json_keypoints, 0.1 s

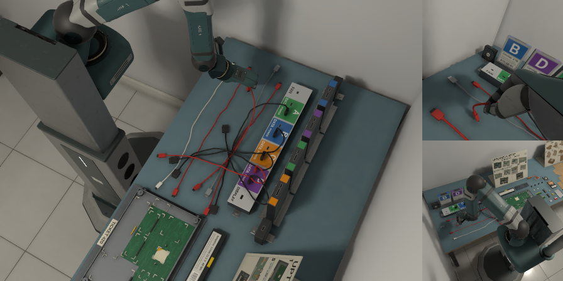R 315 -389 69, 32 3 -95, 11 -99 0, 0, tips 14 41 125, 17 51 125, 7 45 63. Base. Camera -477 -795 1431, 36 27 -89, 48 -87 -7
{"arm": {"points": [276.4, -392.9, 182.3, 314.2, -378.8, 68.8, 316.4, -398.7, 68.8], "thumb": [13.8, 41.5, 124.8], "index": [16.7, 50.7, 125.3], "middle": [6.6, 45.0, 62.6]}, "base": [0.0, 0.0, 0.000]}

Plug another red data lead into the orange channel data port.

{"arm": {"points": [282.4, -391.4, 208.2, 326.8, -377.7, 97.1, 328.3, -397.7, 97.0], "thumb": [15.7, 53.8, 120.6], "index": [18.5, 38.7, 121.7], "middle": [6.6, 45.0, 62.5]}, "base": [0.0, 0.0, 0.001]}
